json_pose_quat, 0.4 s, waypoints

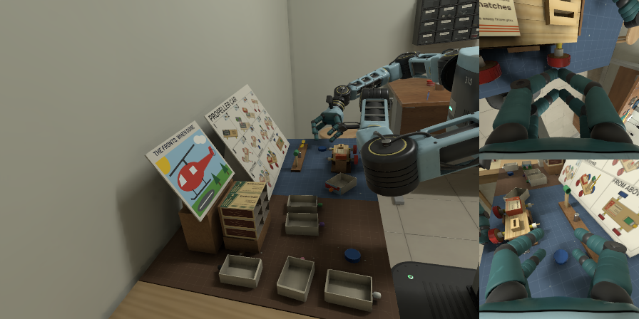R 477 -167 60, 29 85 -44, 95 -32 -1, 42, tips 19 -29 131, 19 29 131, -19 29 131, -19 -29 131. L 330 -86 42, 0 -50 -87, 0 -87 50, 0, tips 19 5 131, 19 -8 131, -19 -6 132, -19 6 132. Base. Camera 407 847 450, 35 -84 -41, -94 -32 -14
{"right": {"position": [0.477, -0.167, 0.060], "rotation": [0.312, -0.693, -0.490, -0.427], "gripper": 0.042, "thumb": [0.019, -0.029, 0.131], "index": [0.019, 0.029, 0.131], "middle": [-0.019, 0.029, 0.131], "ring": [-0.019, -0.029, 0.131]}, "left": {"position": [0.330, -0.086, 0.042], "rotation": [0.257, 0.966, 0.002, 0.000], "gripper": 0.000, "thumb": [0.019, 0.005, 0.131], "index": [0.019, -0.008, 0.131], "middle": [-0.019, -0.006, 0.132], "ring": [-0.019, 0.006, 0.132]}, "base": [0.000, 0.000, 0.000]}

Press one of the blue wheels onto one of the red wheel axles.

{"right": {"position": [0.480, -0.164, 0.046], "rotation": [0.308, -0.691, -0.484, -0.440], "index": [0.019, 0.030, 0.132], "middle": [-0.019, 0.030, 0.131], "ring": [-0.019, -0.030, 0.131]}, "left": {"position": [0.331, -0.086, 0.041], "thumb": [0.019, 0.001, 0.130], "index": [0.019, -0.003, 0.130], "middle": [-0.019, 0.000, 0.129], "ring": [-0.019, 0.000, 0.129]}}
